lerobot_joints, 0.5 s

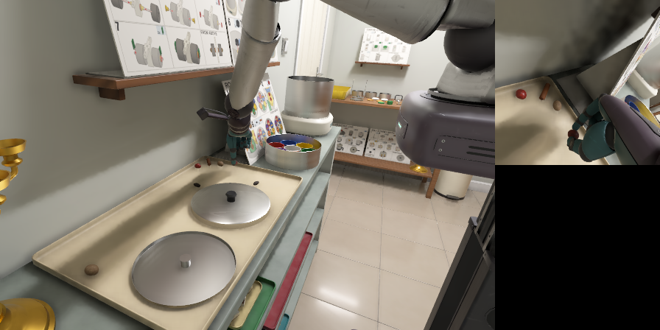R joints -24 76 -40 89 12 11 68, 591 -136 48, 0 -1 -100, 43 -90 1, 4, tips 15 32 124, 16 59 126, 7 44 67, -10 41 59, -22 40 54. Torso joints 864. Base. Camera 199 620 400, 38 -84 -40, -90 -43 4
{"j1.pos": -24.2, "j2.pos": 76.2, "j3.pos": -40.5, "j4.pos": 89.1, "j5.pos": 12.4, "j6.pos": 11.3, "j7.pos": 68.2, "grip.pos": 4, "thumb_x.pos": 15.0, "thumb_y.pos": 32.1, "thumb_z.pos": 124.5, "index_x.pos": 16.0, "index_y.pos": 58.9, "index_z.pos": 125.8, "middle_x.pos": 6.8, "middle_y.pos": 43.6, "middle_z.pos": 67.1, "ring_x.pos": -10.2, "ring_y.pos": 41.0, "ring_z.pos": 59.1, "little_x.pos": -21.6, "little_y.pos": 40.2, "little_z.pos": 54.0, "t1.pos": 864.3, "forward.pos": 0.0, "left.pos": 0.0, "turn_left.pos": 0.0}

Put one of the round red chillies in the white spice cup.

{"j1.pos": -13.9, "j2.pos": 66.7, "j3.pos": -40.1, "j4.pos": 102.1, "j5.pos": 10.8, "j6.pos": 5.3, "j7.pos": 63.1, "grip.pos": 0, "thumb_x.pos": 15.4, "thumb_y.pos": 37.2, "thumb_z.pos": 123.4, "index_x.pos": 16.7, "index_y.pos": 54.0, "index_z.pos": 124.5, "middle_x.pos": 6.7, "middle_y.pos": 43.5, "middle_z.pos": 67.2, "ring_x.pos": -10.1, "ring_y.pos": 40.9, "ring_z.pos": 60.1, "little_x.pos": -21.2, "little_y.pos": 40.2, "little_z.pos": 54.2, "t1.pos": 864.4, "forward.pos": -0.1, "left.pos": -0.1, "turn_left.pos": 0.0}
